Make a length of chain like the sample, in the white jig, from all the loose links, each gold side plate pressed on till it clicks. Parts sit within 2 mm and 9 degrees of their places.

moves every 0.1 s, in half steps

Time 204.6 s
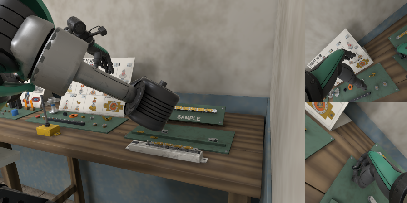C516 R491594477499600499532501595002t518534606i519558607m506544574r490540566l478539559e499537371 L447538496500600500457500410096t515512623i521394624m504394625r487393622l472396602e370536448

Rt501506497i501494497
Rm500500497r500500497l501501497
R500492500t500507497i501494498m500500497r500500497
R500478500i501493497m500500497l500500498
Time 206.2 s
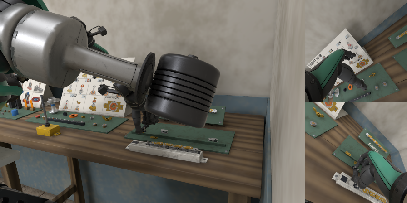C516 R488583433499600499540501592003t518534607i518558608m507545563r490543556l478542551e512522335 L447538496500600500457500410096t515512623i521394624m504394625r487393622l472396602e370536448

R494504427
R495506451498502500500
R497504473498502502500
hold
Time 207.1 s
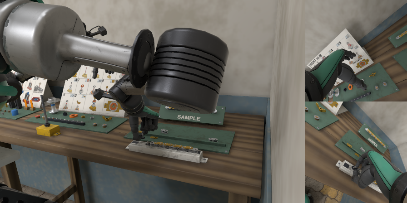C516 R487584425499600499542501591003t518534607i518558608m507545563r490543556l478542551e512514327 L447538496500600500457500410096t515512623i521394624m504394625r487393622l472396602e370536448

R499520506
R499522506
R500520502
R502514500
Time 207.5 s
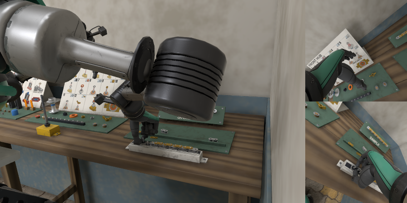C516 R487588425499600499542502591003t518534607i518558608m507545563r490543556l478542551e512517328 L447538496500600500457500410096t515512623i521394624m504394625r487393622l472396602e370536448

R500508500
hold
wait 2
Rt500504498i501496498
Rt499500500i500499500
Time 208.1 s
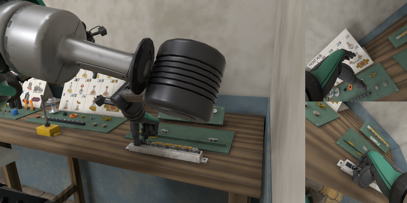C516 R487589425499600499542502591003t518534607i518558608m507545563r490543556l478542551e512518328 L447538496500600500457500410096t515512623i521394624m504394625r487393622l472396602e370536448

Rt500499500i500501500
Rt500498500i499502500
Rt501497500i500503500
Rt500498500i499504500m500499505r500499502l500499501
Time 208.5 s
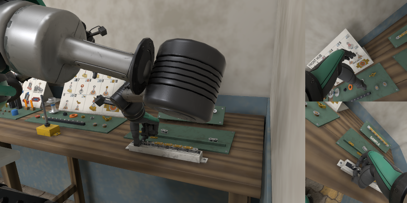C516 R487589425499600499542502591005t518532607i518560608m507545563r490543556l478542551e512518328 L447538496500600500457500410096t515512623i521394624m504394625r487393622l472396602e370536448

Rm500498507r500498506l501498505
Ri500502500m500498508r500498504l500498504
R500492498m500500506r500499507l501498506
R500476500m500501504r500499505
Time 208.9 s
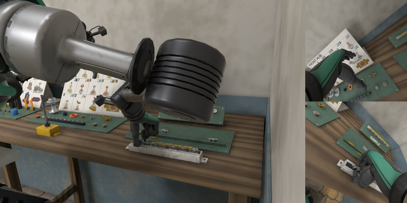C516 R487589425499600499542502591007t518531607i518563608m507543571r490541561l478540555e512517328 L447538496500600500457500410096t515512623i521394624m504394625r487393622l472396602e370536448

R504468504500502498500l501500504
R509476511500504498500m500500502r500500502l500500502
R518488522500508500500r500500501
R528496537500512502500
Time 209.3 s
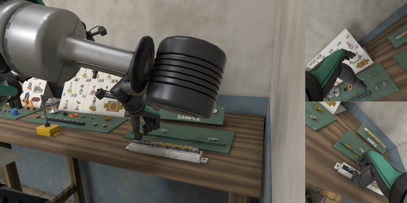C516 R489584427499600499544501590007t517531607i518563608m507543574r490541566l479539559e512517329 L447538496500600500457500410096t515512623i521394624m504394625r487393622l472396602e370536448

R541500551500516500500
R547500562500520500500
R551500566500522500500e493538558
R553502568500524498500e493534562
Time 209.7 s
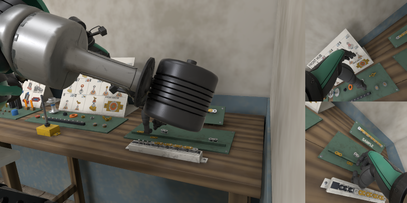C516 R498584439498600499555502583007t517531607i518563608m507543574r490540566l479539559e511525338 L447538496500600500457500410096t515512623i521394624m504394625r487393622l472396602e370536448

R551508564500522498500
R544514557500520498500
R535516544500516498500
R523518531500510498500
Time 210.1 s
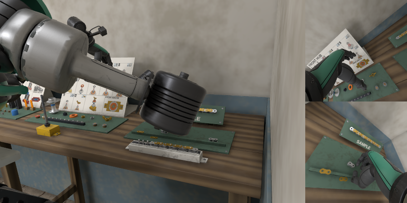C516 R507587451499600498566502575007t517531607i518563608m507543574r490540566l479539559e508531349 L447538496500600500457500410096t515512623i521394624m504394625r487393622l472396602e370536448

R514514516
R505508507502502500500
hold
hold
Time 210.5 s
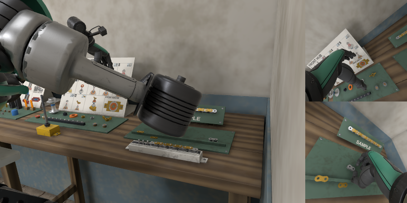C516 R509589453499600499568502573007t517531607i518563608m507543574r490540566l479539559e508532351 L447538496500600500457500410096t515512623i521394624m504394625r487393622l472396602e370536448

hold
R496504504500500498500
R491510509
R489514511
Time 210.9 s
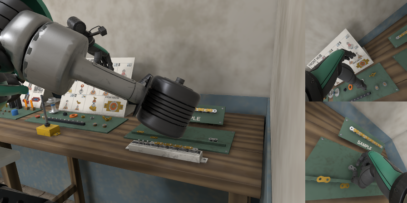C516 R507590454500600499568501573007t517531607i518563608m507543574r490540566l479539559e507533352 L447538496500600500457500410096t515512623i521394624m504394625r487393622l472396602e370536448

R493512507
R496510502
R498508500
hold
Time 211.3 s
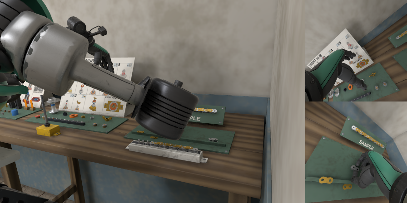C516 R507592455500600499568501573007t517531607i518563608m507543574r490540566l479539559e506534353 L447538496500600500457500410096t515512623i521394624m504394625r487393622l472396602e370536448

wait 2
Rt500505500i500495500
hold
Ri500495500
Ri501495500
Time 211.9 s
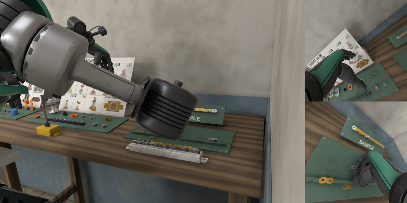C516 R507592455500600499568501573001t517535607i518559608m507543574r490540566l479539559e506534353 L447538496500600500457500410096t515512623i521394624m504394625r487393622l472396602e370536448

Rt500498499i500498499
Rt501501497i501496497m500500498r500500499l500500499
Rt501505496i501495496m500500497r500500497l501500497
Rt501506497m500500497
